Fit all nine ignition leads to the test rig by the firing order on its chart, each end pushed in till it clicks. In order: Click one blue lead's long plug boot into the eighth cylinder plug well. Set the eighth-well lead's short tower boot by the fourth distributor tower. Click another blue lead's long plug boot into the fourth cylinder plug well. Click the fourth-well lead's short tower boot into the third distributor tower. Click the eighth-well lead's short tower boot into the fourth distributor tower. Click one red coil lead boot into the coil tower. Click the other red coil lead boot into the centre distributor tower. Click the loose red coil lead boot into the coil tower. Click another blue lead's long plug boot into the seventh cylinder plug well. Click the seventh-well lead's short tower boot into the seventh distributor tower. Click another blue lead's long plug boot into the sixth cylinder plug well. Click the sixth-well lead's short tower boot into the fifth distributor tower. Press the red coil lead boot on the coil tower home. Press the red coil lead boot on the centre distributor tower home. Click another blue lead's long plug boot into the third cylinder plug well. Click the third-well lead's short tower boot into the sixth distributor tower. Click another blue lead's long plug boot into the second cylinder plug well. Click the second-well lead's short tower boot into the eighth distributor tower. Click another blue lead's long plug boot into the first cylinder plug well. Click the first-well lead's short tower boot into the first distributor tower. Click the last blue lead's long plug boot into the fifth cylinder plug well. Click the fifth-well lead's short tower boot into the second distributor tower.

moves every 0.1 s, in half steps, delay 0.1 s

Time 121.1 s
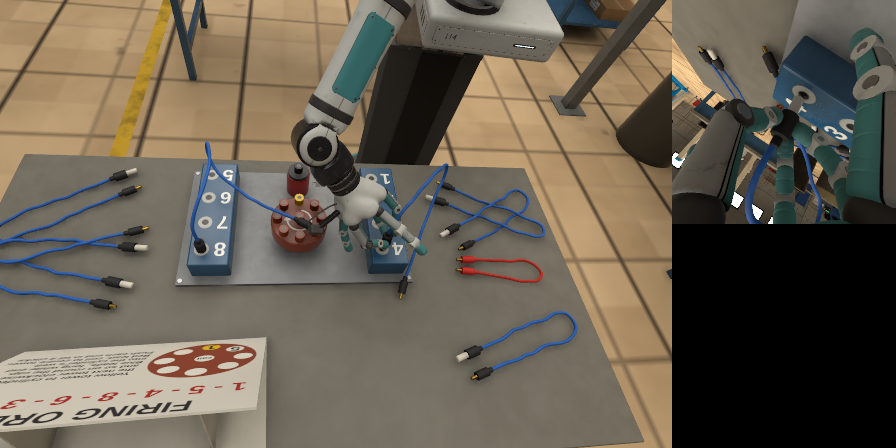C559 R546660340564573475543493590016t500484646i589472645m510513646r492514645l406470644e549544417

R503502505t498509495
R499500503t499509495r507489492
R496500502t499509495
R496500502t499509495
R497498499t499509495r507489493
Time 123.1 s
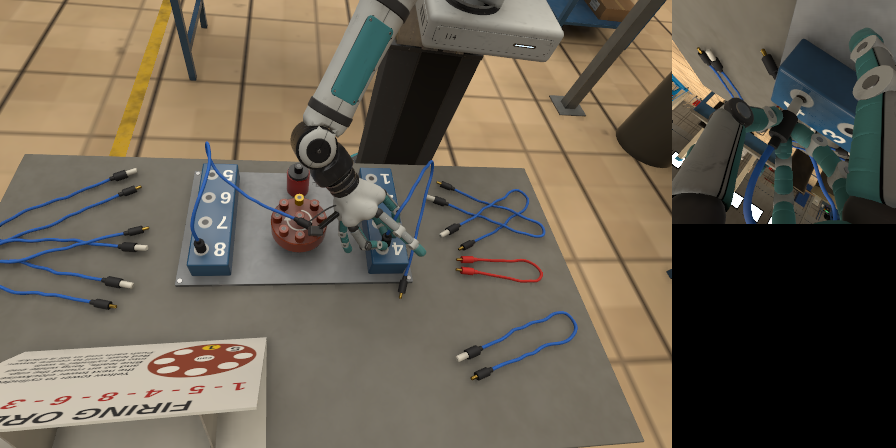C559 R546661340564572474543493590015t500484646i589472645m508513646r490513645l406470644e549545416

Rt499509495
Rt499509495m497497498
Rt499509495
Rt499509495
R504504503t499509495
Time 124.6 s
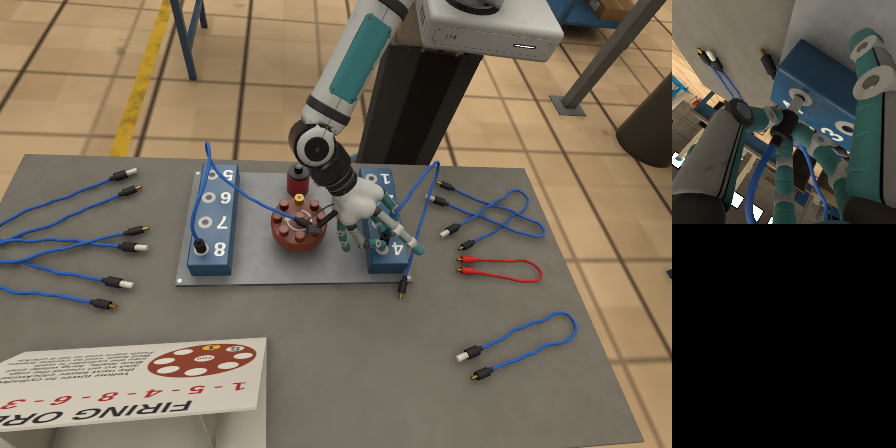C559 R545660340564572475543493590016t500484646i589472645m509513646r491513645l406470644e548545417

R506498499t498509495
R505500502t499509495
R504500505t499509495
R504500507t499509495m496496497
R501500506t499509495
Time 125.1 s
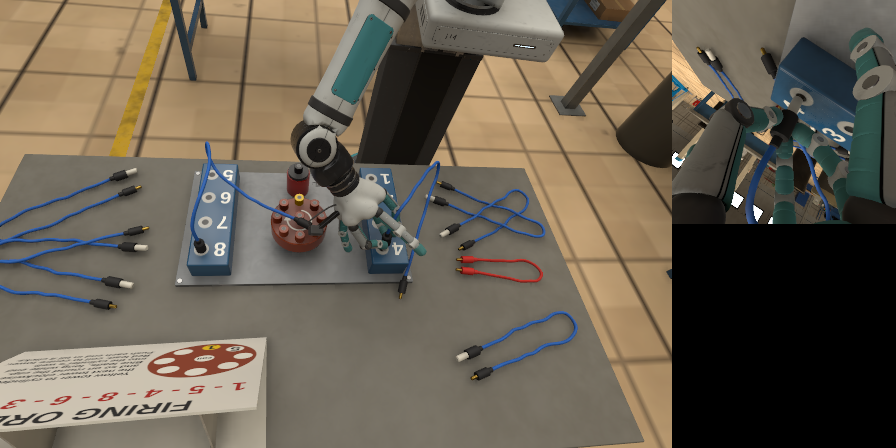C559 R546660341564572475543493590016t500484646i589472645m509513646r491514645l406470644e549544416

R498500505t499509495
R497500504t499509495
R496502502t499509495
Rt499509495
R499502498t499509495r506489493
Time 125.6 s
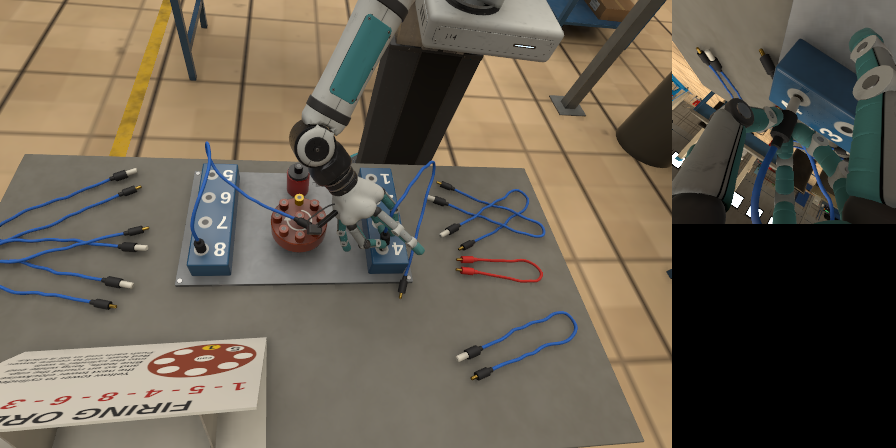C559 R545661341564572474543493590015t500484645i589472645m509513646r491513645l406470644e548545417

R503502496t499509495
Rt499509496r506489494
R505504502t499509495m497496498
R504504505t499509495r507490494
Rt498509495
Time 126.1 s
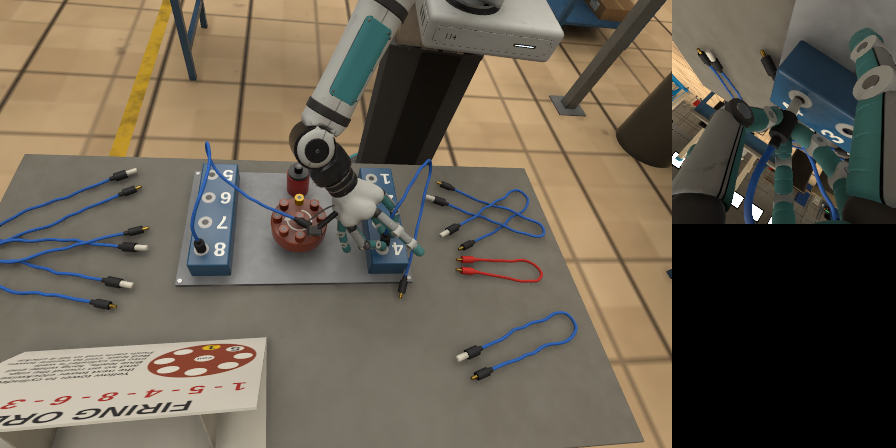C559 R545661340564572474543493590015t500484646i589472645m508513645r490513645l406470644e548545416

Rt498509495
Rt498509495
Rt498509495m498496498
Rt498510495
Rt498510495
Rt498510495
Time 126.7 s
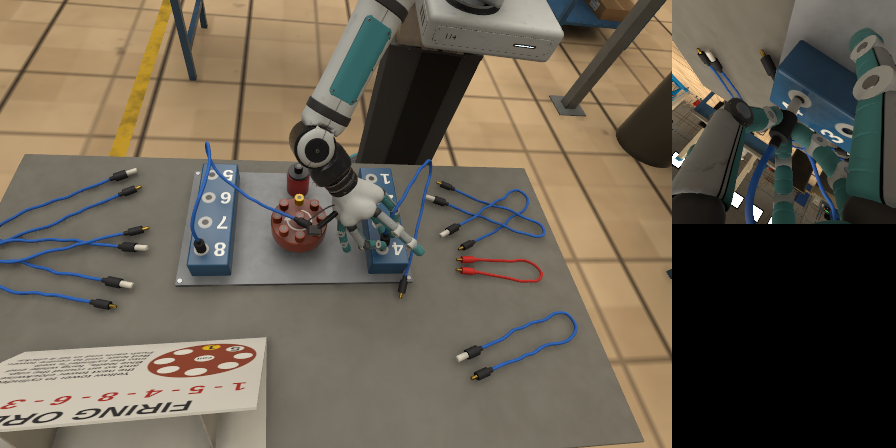C559 R545661340564572474543493590015t500484646i589472645m509513645r490513645l406470644e548545416

R504496503t498510495
R504488505t498510495
R509490505t498510495
R512494505t498510495
R507498501t498510495r506490494
R501500497t498510495
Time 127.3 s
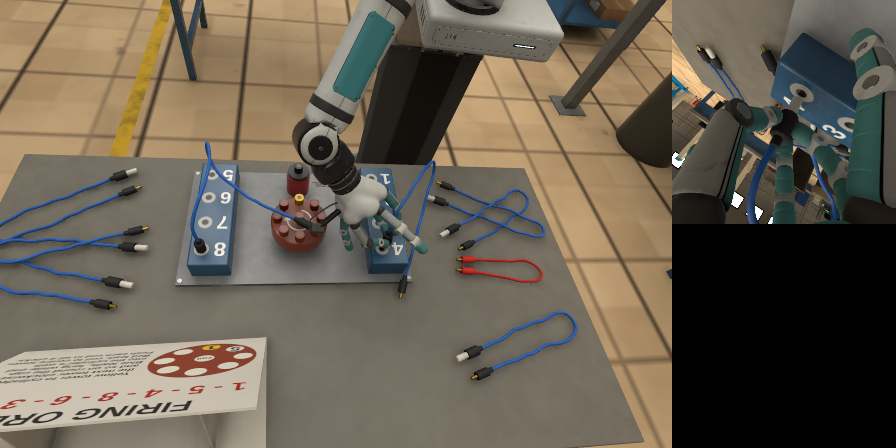C559 R546660341564572475543493590016t500484646i589472645m510512646r491513645l406470644e549543417

R502502499t498510495
R505500502t498510494
R505498506t498510494
R504498507t498510494
R501500506t498510495r505489494
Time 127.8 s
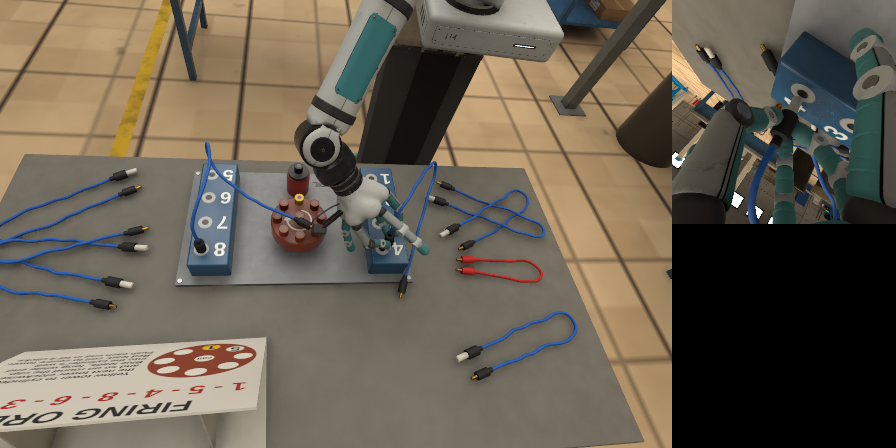C559 R547660341564573475543493590016t500484646i589472645m510513646r491513645l406470644e549543417

R498500505t499510495
R495500504t499510495
R495500503t499510494
R497500499t499510494
R499500498t499508496m497497498r504491495
